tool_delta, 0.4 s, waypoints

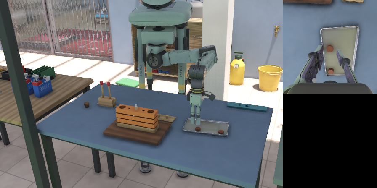R 232 756 1329, 0 100 0, 39 0 92, 39. Base. Camera 826, -2 42 91, 100 6 0

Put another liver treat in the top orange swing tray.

R500500540 B500500500
